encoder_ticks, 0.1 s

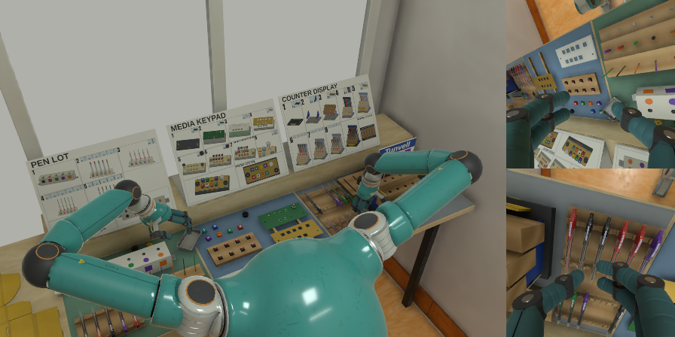R joints 83 111 -94 115 89 -55 -81, 366 -502 97, 14 -8 -99, -26 96 -11, 14, tips 0 -16 145, 12 15 146, -12 15 146. L joints 109 84 -91 117 125 -56 -65, 422 160 235, 1 -50 -87, 34 82 -47, 50, tips 0 34 145, 12 -33 147, -12 -32 146. Torso joints 462. Base. Camera -542 394 1259, 69 -35 -63, -45 -89 0
2988,3306,978,3361,3057,1423,1129,14,0,-16,145,12,15,146,-12,15,146,3285,3009,1013,3375,3469,1408,1310,50,0,34,145,12,-33,147,-12,-32,146,462,0,0,2048

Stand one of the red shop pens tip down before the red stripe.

2980,3247,978,3317,3137,1392,1225,14,0,-16,145,12,15,146,-12,15,147,3284,3010,1014,3375,3469,1408,1309,50,0,34,145,12,-32,146,-12,-33,146,462,0,0,2048
